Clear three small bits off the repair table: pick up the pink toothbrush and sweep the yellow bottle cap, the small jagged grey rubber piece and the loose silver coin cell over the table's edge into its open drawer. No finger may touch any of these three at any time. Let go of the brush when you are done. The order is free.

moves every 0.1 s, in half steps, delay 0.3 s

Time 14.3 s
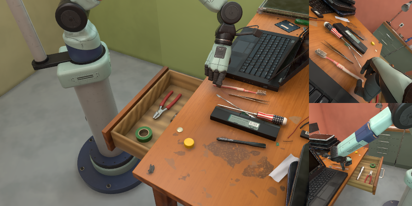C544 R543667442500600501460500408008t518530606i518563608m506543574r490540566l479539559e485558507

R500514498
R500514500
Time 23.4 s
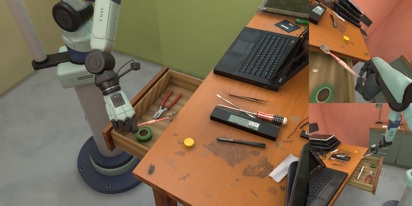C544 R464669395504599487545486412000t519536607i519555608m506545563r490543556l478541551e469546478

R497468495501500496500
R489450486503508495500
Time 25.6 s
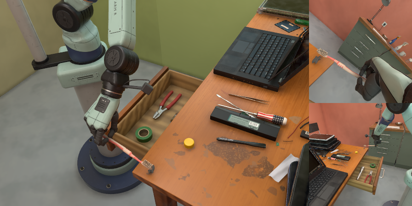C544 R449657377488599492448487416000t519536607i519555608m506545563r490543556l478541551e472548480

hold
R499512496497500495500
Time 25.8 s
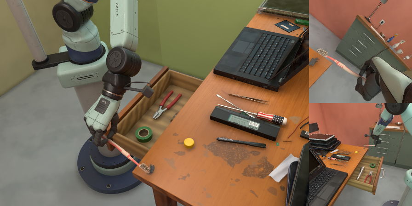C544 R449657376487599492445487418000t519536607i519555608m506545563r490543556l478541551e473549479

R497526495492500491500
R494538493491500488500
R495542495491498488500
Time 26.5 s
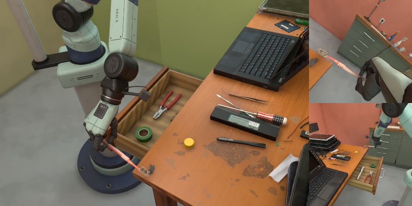C544 R448662375493599488444486418000t519536607i519555608m506545563r490543556l478541551e476553477

R522508524509490512500
R525504531509490512500
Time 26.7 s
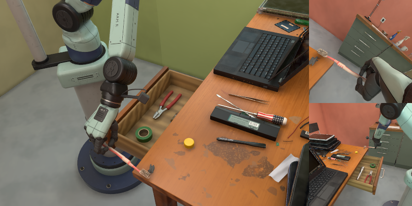C544 R448666375495599487444486418000t519536607i519555608m506545563r490543556l478541551e477555476

R531500538506492509500
R531500540503492505500
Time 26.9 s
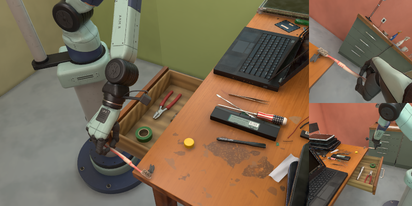C544 R449667376493599488446486417000t519536607i519555608m506545563r490543556l478541551e479556477

R528500533502482502500
R521500522502468500500
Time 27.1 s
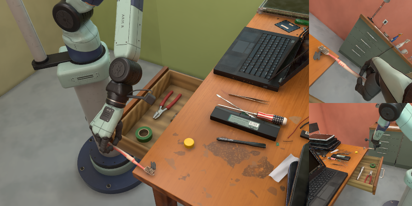C544 R451668379490599490449486415000t519536607i519555608m506545563r490543556l478541551e479556479

R515500511500458500500
R512500508500454500500
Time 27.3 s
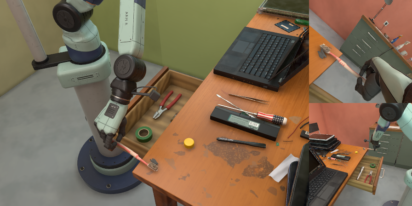C544 R454667382488599491451486414000t519536607i519555608m506545563r490543556l478541551e480556482

R511500506500454500500
R510500506500454500500
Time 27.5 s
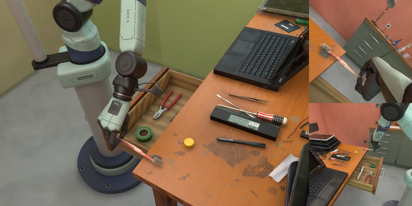C544 R456668384488599491458487410000t519536607i519555608m506545563r490543556l478541551e480555484

R508500507500454500500
R508500507500454500500
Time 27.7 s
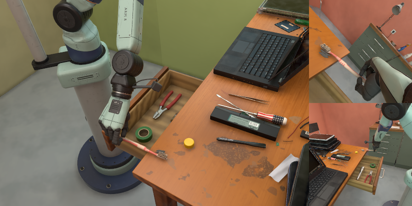C544 R457668385490599489470486406000t519536607i519555608m506545563r490543556l478541551e479554485

R508500509500454500500e491494488
R506500509500454500500e493496485
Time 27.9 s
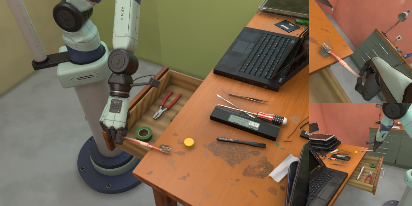C544 R458668385491599488483487402000t519536607i519555608m506545563r490543556l478541551e478553485

R507500513500454500500e492498483
R504500518502456498500e490496484
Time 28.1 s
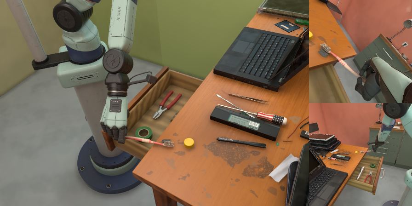C544 R459667386493599487497487401000t519536607i519555608m506545563r490543556l478541551e477552485

R498500531502468498500e496496499
R493500544500482500500e499494516
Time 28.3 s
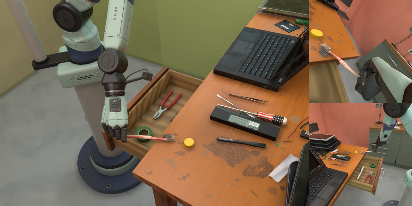C544 R459667387494599486511486401000t519536607i519555608m506545563r490543556l478541551e477552484

R493502544e504494526
R495500534500498500500e503496522
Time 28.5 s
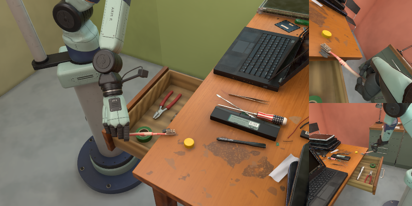C544 R460667388497599485524487404000t519536607i519555608m506545563r490543556l478541551e476551483

R496500517
R498500509
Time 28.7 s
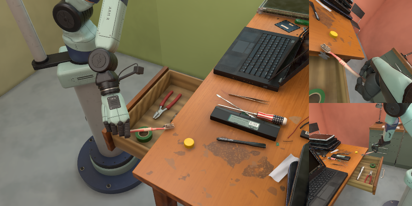C544 R459667391498599485530487406000t519536607i519555608m506545563r490543556l478541551e476551483

hold
hold
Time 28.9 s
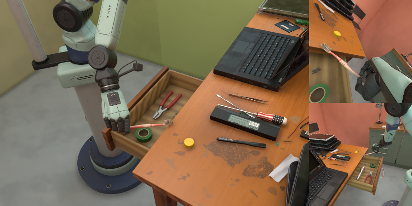C544 R459668395498599485531487406000t519536607i519555608m506545563r490543556l478541551e476551486

hold
R502484498501500494500
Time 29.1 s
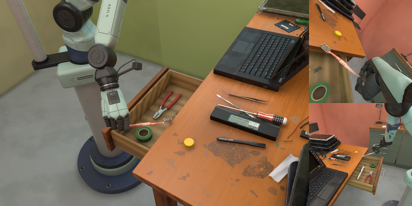C544 R459668396498599485531487406000t519536607i519555608m506545563r490543556l478541551e476550486

R503466493504500489500
R510450479505496485500
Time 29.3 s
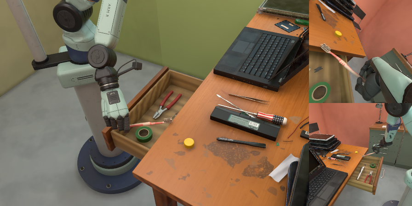C544 R459668396498599485531487406000t519536607i519555608m506545563r490543556l478541551e476550486

R521444463504488483500
R538450437502480489500e435464455
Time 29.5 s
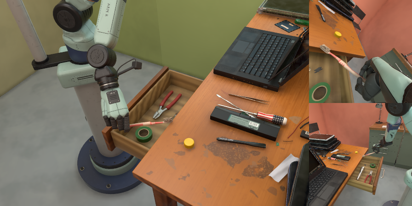C544 R459666396500599486531486406000t519536606i519555608m506545563r490543556l478541551e476550486

R553462415501472496500e461490443
R568478397498468500500
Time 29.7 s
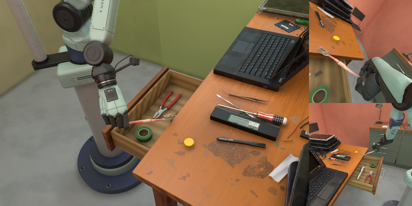C544 R460662394505599487532486406000t519536606i519555608m506545563r490543556l478541551e470545485

R574492388497464503500
R578500385497464503500
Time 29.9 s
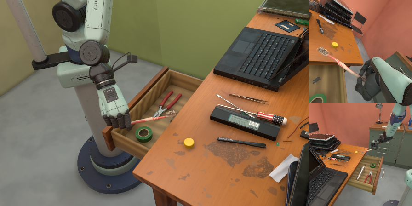C544 R464658388509599488537486408000t519536606i519555608m506545563r490543556l478541551e463540481

R579502385497464505500e523562415
R579502385497464505500e525570417
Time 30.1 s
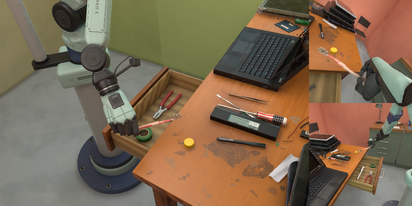C544 R470656379509599489546486412000t519536606i519555608m506545563r490543556l478541551e461541476

R576502387497464505500e524576419
R562504409497470503500
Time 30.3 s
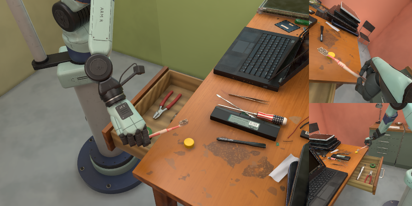C544 R476656369509599489555486418000t519536606i519555608m506545563r490543556l478541551e462545469

R545504435498480500500
R525502466498488500500
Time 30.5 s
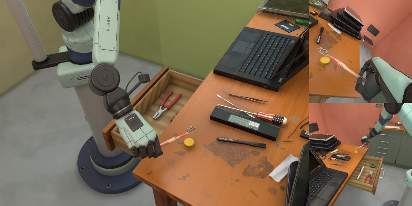C544 R483656359509599489564486425000t519536606i519555608m506545563r490543556l478541551e465550462

hold
R503500495
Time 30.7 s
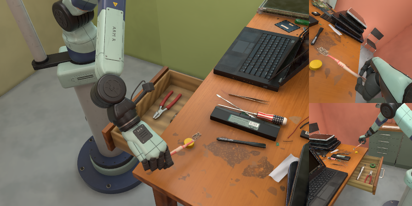C544 R488656352508599489571487431000t519536606i519555608m506545563r490543556l478541551e466557455

hold
hold
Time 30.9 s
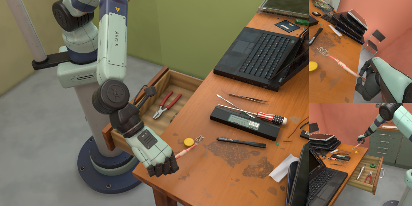C544 R490657349508599490573487433000t519536606i519555608m506545563r490543556l478541551e467560452

hold
R498514500500502500500
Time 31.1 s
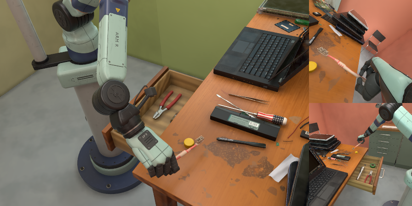C544 R491656349509599489573486433000t519536606i519555608m506545563r490543556l478541551e467560452

R498528500498504500500
R498542500
R498544500498504502500
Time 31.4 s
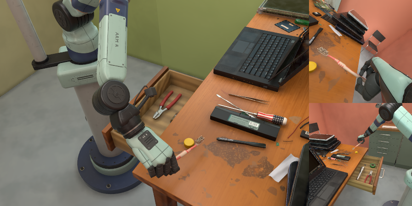C544 R491657349509599489573486433000t519536606i519555608m506545563r490543556l478541551e467560452

R497542503498502502500
R495534505497498503500
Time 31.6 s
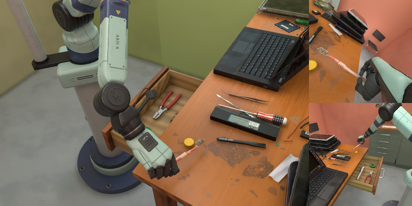C544 R490659349508599489572486433000t519536606i519555608m506545563r490543556l478541551e467561451

R486522513497492503500
R478512523497486503500
